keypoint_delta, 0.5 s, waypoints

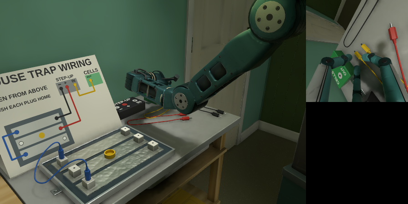R 59 460 1106, 41 77 49, -49 64 -59, 29, tips 0 -23 152, 20 12 153, -19 11 153. Camera 510, 0 40 92, 100 0 0

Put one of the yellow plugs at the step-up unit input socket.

R494527500502499501497504497t500500500i500501500m500500500
